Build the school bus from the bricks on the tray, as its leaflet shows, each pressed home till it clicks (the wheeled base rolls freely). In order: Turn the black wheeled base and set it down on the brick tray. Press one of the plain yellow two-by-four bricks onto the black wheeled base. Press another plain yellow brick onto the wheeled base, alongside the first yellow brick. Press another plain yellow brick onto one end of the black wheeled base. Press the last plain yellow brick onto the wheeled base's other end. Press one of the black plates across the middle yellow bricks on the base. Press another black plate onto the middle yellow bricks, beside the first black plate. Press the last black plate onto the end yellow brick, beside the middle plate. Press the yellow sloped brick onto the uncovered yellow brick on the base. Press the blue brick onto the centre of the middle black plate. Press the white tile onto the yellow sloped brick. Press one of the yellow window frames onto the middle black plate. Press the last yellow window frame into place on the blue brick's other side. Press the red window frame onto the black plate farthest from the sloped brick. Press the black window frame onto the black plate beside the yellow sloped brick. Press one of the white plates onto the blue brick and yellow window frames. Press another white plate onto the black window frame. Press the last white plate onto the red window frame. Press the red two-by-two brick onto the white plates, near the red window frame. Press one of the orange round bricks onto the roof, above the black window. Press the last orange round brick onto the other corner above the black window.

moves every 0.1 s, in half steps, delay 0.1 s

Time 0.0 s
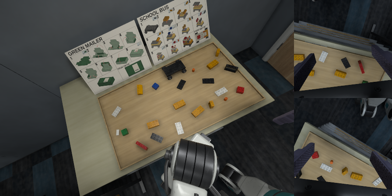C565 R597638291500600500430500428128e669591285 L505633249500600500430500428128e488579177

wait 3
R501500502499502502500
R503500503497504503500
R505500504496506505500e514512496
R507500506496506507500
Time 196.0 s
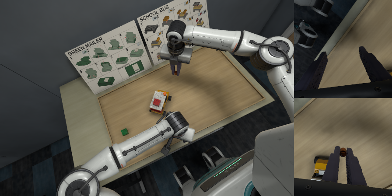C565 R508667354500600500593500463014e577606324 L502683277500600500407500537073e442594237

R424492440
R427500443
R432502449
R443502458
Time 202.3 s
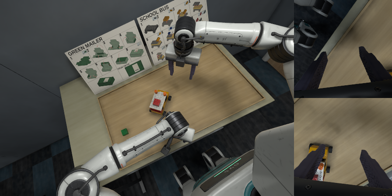C565 R515657345500600500593500463080e587597323 L502683277500600500407500537073e442594237

done
